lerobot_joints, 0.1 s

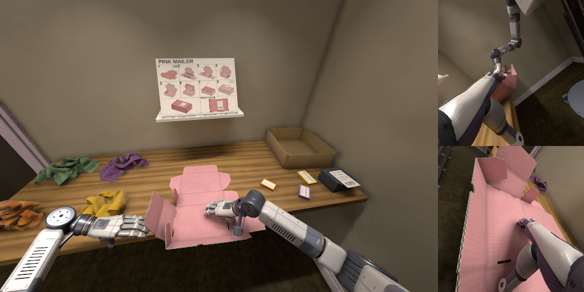R joints 23 34 -43 107 47 -61 -11, 484 -92 816, 3 1 -100, 58 81 3, 96, tips 15 -37 105, 21 130 106, 3 131 108, -12 131 104, -30 124 85. L joints 16 37 -5 82 102 -100 -87, 442 263 871, -6 -46 -89, 12 88 -46, 96, tips 15 36 106, 21 -130 107, 5 -130 109, -12 -130 105, -31 -125 83. Torso joints 729. Base. Camera 133 -14 1461, 82 -14 -55, -17 -98 0
{"right_j1.pos": 23.3, "right_j2.pos": 34.3, "right_j3.pos": -42.7, "right_j4.pos": 106.7, "right_j5.pos": 46.9, "right_j6.pos": -60.9, "right_j7.pos": -10.5, "right_grip.pos": 100, "right_thumb_x.pos": 15.3, "right_thumb_y.pos": -37.5, "right_thumb_z.pos": 104.5, "right_index_x.pos": 21.1, "right_index_y.pos": 130.3, "right_index_z.pos": 106.4, "right_middle_x.pos": 3.0, "right_middle_y.pos": 130.9, "right_middle_z.pos": 107.8, "right_ring_x.pos": -12.2, "right_ring_y.pos": 131.1, "right_ring_z.pos": 104.1, "right_little_x.pos": -30.5, "right_little_y.pos": 123.9, "right_little_z.pos": 84.8, "left_j1.pos": 16.2, "left_j2.pos": 36.8, "left_j3.pos": -5.3, "left_j4.pos": 82.1, "left_j5.pos": 102.4, "left_j6.pos": -100.4, "left_j7.pos": -87.3, "left_grip.pos": 100, "left_thumb_x.pos": 15.2, "left_thumb_y.pos": 36.4, "left_thumb_z.pos": 106.4, "left_index_x.pos": 21.4, "left_index_y.pos": -129.8, "left_index_z.pos": 107.1, "left_middle_x.pos": 5.2, "left_middle_y.pos": -130.1, "left_middle_z.pos": 108.7, "left_ring_x.pos": -12.2, "left_ring_y.pos": -130.3, "left_ring_z.pos": 105.1, "left_little_x.pos": -30.7, "left_little_y.pos": -125.4, "left_little_z.pos": 82.9, "t1.pos": 729.3, "forward.pos": 0.0, "left.pos": 0.0, "turn_left.pos": 0.0}

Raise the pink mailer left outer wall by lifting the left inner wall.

{"right_j1.pos": 22.7, "right_j2.pos": 34.1, "right_j3.pos": -43.3, "right_j4.pos": 104.3, "right_j5.pos": 47.6, "right_j6.pos": -59.9, "right_j7.pos": -12.1, "right_grip.pos": 100, "right_thumb_x.pos": 15.0, "right_thumb_y.pos": -31.4, "right_thumb_z.pos": 108.5, "right_index_x.pos": 21.0, "right_index_y.pos": 130.4, "right_index_z.pos": 106.3, "right_middle_x.pos": 2.2, "right_middle_y.pos": 120.2, "right_middle_z.pos": 114.7, "right_ring_x.pos": -12.2, "right_ring_y.pos": 131.1, "right_ring_z.pos": 104.1, "right_little_x.pos": -30.7, "right_little_y.pos": 124.8, "right_little_z.pos": 83.9, "left_j1.pos": 21.5, "left_j2.pos": 34.1, "left_j3.pos": -10.2, "left_j4.pos": 80.6, "left_j5.pos": 103.3, "left_j6.pos": -99.2, "left_j7.pos": -84.5, "left_grip.pos": 100, "left_thumb_x.pos": 15.1, "left_thumb_y.pos": 36.6, "left_thumb_z.pos": 106.3, "left_index_x.pos": 21.4, "left_index_y.pos": -129.4, "left_index_z.pos": 107.1, "left_middle_x.pos": 3.3, "left_middle_y.pos": -130.2, "left_middle_z.pos": 107.7, "left_ring_x.pos": -12.4, "left_ring_y.pos": -131.4, "left_ring_z.pos": 104.1, "left_little_x.pos": -30.5, "left_little_y.pos": -125.7, "left_little_z.pos": 82.9, "t1.pos": 728.6, "forward.pos": 0.0, "left.pos": 0.0, "turn_left.pos": 0.0}
